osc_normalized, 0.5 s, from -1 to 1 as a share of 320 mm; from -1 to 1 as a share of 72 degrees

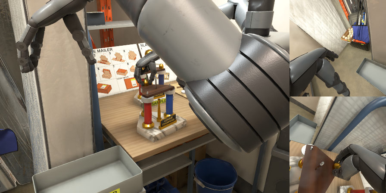R 484 -36 195, 0 -1 -100, 69 72 -1, 17, tips 16 31 124, 25 65 124, 6 64 125, -14 43 56. L 291 441 408, 0 -1 -100, -64 -77 1, 96, tips 17 13 122, 29 -106 123, 6 -107 125, -18 -107 121. Base. Camera -138 667 509, 62 -69 -38, -75 -66 -3

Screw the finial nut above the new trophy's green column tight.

[-0.001, 0.000, 0.001, 0.004, -0.011, -0.438, 0.96, 0.003, 0.008, -0.003, 0.000, 0.000, 0.000, 0.000, 0.000, 0.000, 0.000, 0.000, 0.000, 0.000, 0.000, 0.000, 0.000, 0.000, 0.000, -1.00, 0.000, 0.000, 0.000, 0.000, 0.000, 0.000, 0.000, 0.000, 0.000, 0.000, 0.000, 0.000, 0.000, 0.000, 0.000]
